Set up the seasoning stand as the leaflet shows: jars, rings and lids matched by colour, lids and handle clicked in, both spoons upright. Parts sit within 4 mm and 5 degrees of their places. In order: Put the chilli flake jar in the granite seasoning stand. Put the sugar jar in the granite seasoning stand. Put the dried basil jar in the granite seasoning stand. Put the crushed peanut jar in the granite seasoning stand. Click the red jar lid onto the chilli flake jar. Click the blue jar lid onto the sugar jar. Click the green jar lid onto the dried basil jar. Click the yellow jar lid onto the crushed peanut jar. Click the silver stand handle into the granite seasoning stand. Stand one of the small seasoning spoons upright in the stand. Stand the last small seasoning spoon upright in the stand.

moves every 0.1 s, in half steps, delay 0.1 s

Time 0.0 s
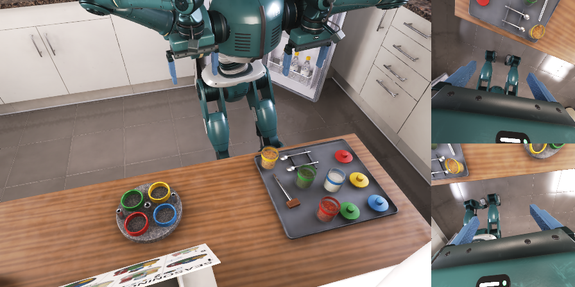C547 R482619423500600500406500466110e417573457 L566624440500600501407501464110e631581475

hold
B500499499
B500496498
B500491495
B500486493
B500481490
B499478488
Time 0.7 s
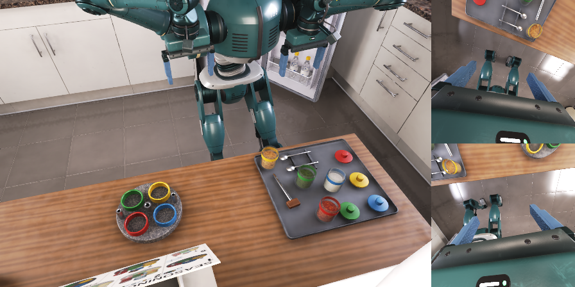C547 R478619422500600500406500467110e413573457 L562624439500600500406500466110e627581472

B499474486
B499471485
B500468483
B499466482
B499464481
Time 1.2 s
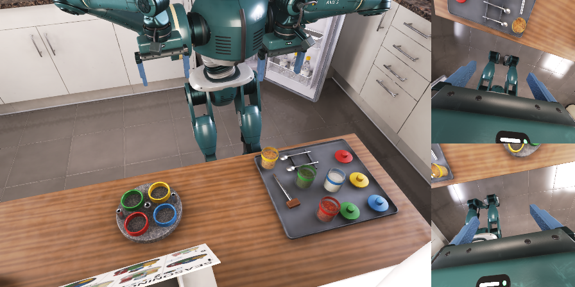C547 R460619420500600500404500472110e396573459 L544624432500600500404501471110e611581463

B499463480
B499462479
B499461479
B499462480
B499463480
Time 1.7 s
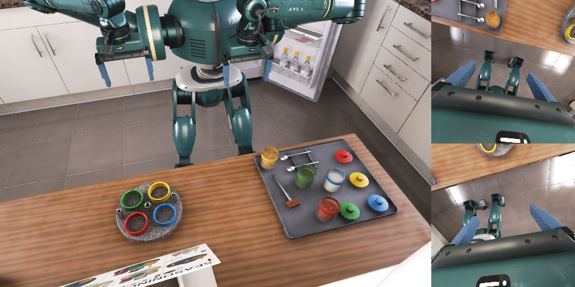C547 R433619419500600500402500479110e373573462 L519624425501600500402501478110e587581450

B499464481
B499466482
B499468483
B499471484
B499475486
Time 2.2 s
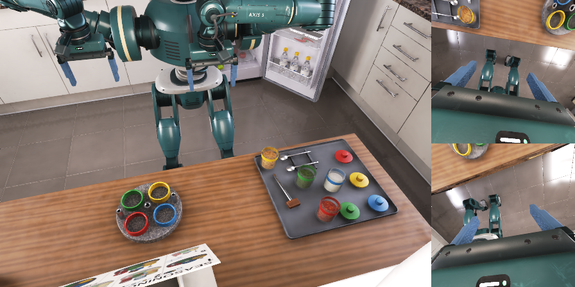C547 R409619420500600500401500486110e352573467 L494624420501600500401501485110e565581440

B500479489
B500482491
B500486493
B500491495
hold
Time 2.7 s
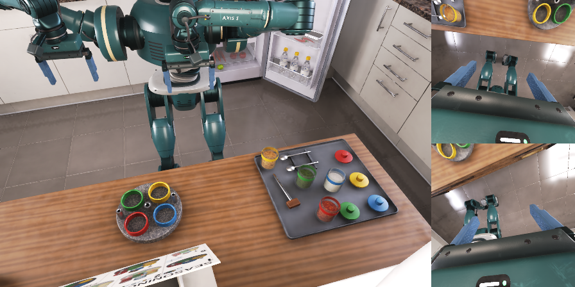C547 R394619421500600500401500490110e339573471 L480624417501600500401501489110e551581435

hold
hold
hold
hold
L517508488497498499462
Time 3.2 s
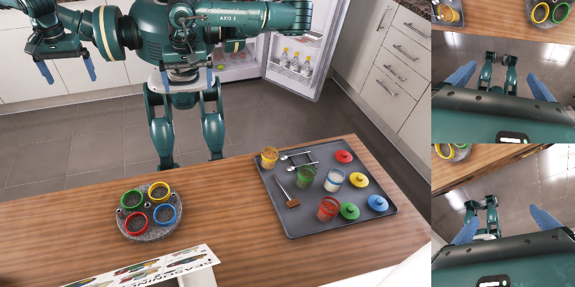C547 R394619421500600500400500490110e338573471 L479624417501600500401501489110e550581435

L540516476495496498500
L563524462490496497500
L577528453488496496500
L585532446487494494500
L591534444485492494500
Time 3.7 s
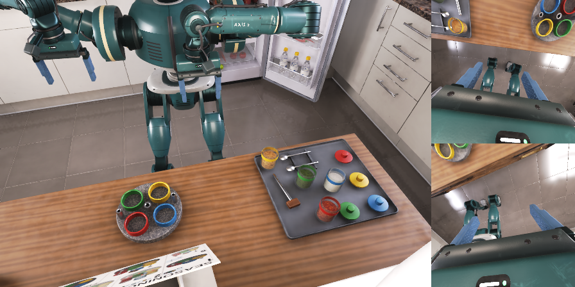C547 R393619421500600500400500490110e338573471 L490628410503600494401502486081e558585438

L592536443485492494500
L592536443485494494500e548524534
L592536441485494494500
L592532441485492494500
L592534443485492494500
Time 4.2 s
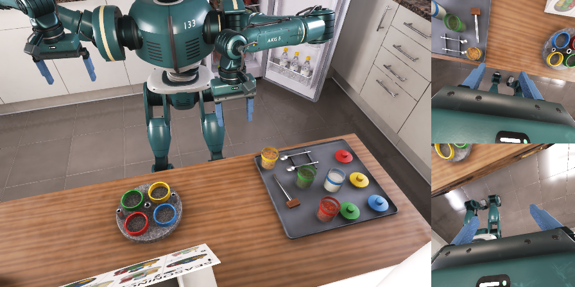C547 R393619421500600500400500490110e338573471 L514638394508598482402504479072e571592446

L592534443484494497500
L591534444484494497500
L591534444484492495500e520518523
L591534444484492495500
L591532444484494497500
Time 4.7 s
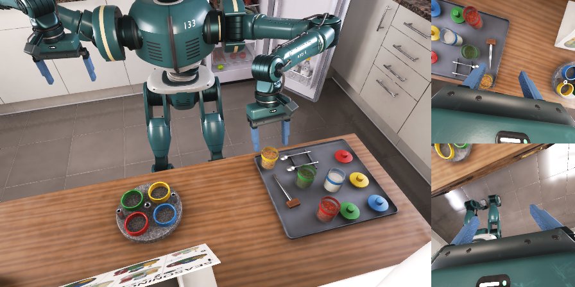C547 R393619421500600500400500490110e338573471 L539647379513594470404504472072e579600453

L592534443486494496500
L591534444484494497500
L588536442484494497500
L587536445484494497500
L581534447484494497500e498516494
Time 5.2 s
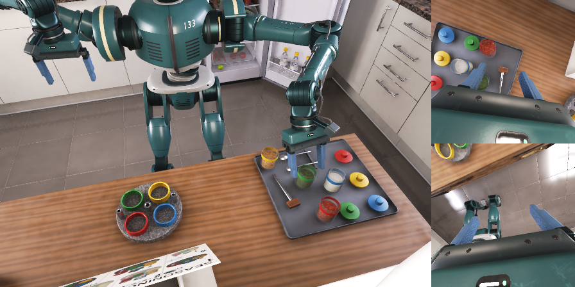C547 R393619421500600500400500490110e338573471 L563656364517589458406502467072e582606456

L572532452487494498500
L553528463489496499500
L532522476492498501500
L513512489
hold
